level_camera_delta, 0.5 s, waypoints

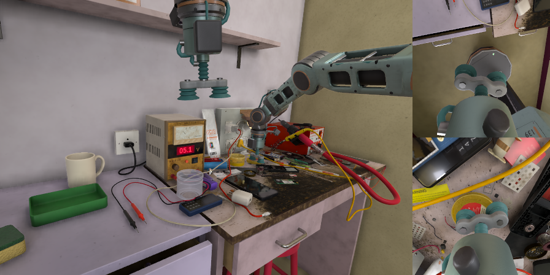R 228 288 905, 1 100 1, 55 0 -83, 0. L -2 12 337, 8 99 12, 98 -10 19, 40. Camera 298, 1 21 98, 100 -4 0

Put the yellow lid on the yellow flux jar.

R481456488500500500500 L500500501
